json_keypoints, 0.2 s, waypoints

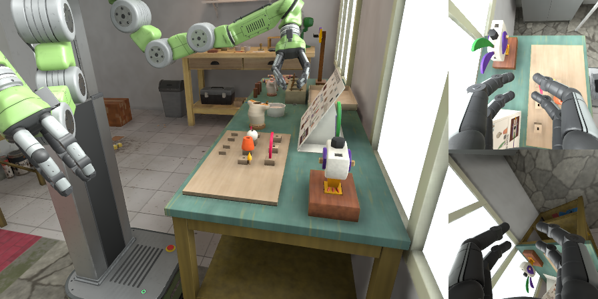R 409 -550 274, 57 -2 -82, -69 53 -49, 44, tips 19 -30 147, 18 30 146, -18 30 146, -18 -30 147. L 677 89 286, 12 -53 -84, -99 -6 -10, 30, tips 19 23 146, 18 -23 147, -18 -23 146, -18 23 147. Base. Camera 742 -859 490, -27 87 -41, 96 28 -4
{"right": {"points": [340.9, -548.1, 373.1, 431.2, -567.3, 290.1, 387.0, -533.7, 258.7], "thumb": [18.7, -30.1, 147.0], "index": [18.4, 29.7, 146.5], "middle": [-18.4, 30.1, 146.5], "ring": [-18.4, -30.1, 146.8]}, "left": {"points": [662.7, 152.0, 386.7, 651.7, 87.6, 283.0, 701.5, 90.4, 288.1], "thumb": [18.5, 23.1, 146.2], "index": [18.4, -23.0, 146.8], "middle": [-18.4, -22.6, 146.5], "ring": [-18.4, 22.9, 147.0]}, "base": [0.0, 0.0, 0.000]}

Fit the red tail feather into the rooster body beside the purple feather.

{"right": {"points": [341.2, -548.4, 372.9, 431.7, -567.7, 290.0, 387.1, -533.8, 258.4], "thumb": [18.7, -30.3, 147.0], "index": [18.4, 30.1, 146.5], "middle": [-18.4, 29.7, 146.7], "ring": [-18.4, -30.5, 146.6]}, "left": {"points": [657.2, 128.9, 379.6, 645.1, 80.0, 267.9, 694.5, 82.0, 272.7], "thumb": [18.5, 23.2, 146.2], "index": [18.4, -22.5, 146.7], "middle": [-18.4, -22.3, 146.4], "ring": [-18.4, 23.0, 146.9]}}
